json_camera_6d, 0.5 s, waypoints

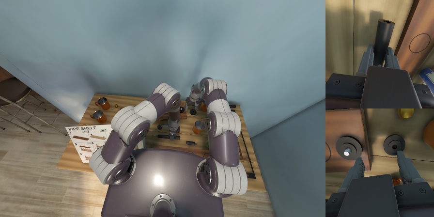R 224 -5 961, -1 55 84, 98 -17 12, 69. L 65 204 859, -1 69 72, -8 72 -69, 26. Base. Camera 886, 0 -54 -84
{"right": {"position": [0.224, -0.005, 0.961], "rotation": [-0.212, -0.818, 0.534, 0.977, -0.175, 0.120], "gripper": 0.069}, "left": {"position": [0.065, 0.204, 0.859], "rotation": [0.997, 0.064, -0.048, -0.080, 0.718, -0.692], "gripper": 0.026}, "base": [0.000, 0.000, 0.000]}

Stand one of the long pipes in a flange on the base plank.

{"right": {"position": [0.224, -0.005, 0.961], "rotation": [-0.212, -0.819, 0.534, 0.977, -0.175, 0.120], "gripper": 0.069}, "left": {"position": [0.067, 0.169, 0.845], "rotation": [0.854, -0.462, 0.237, 0.489, 0.562, -0.667], "gripper": 0.012}, "base": [0.000, 0.000, 0.000]}
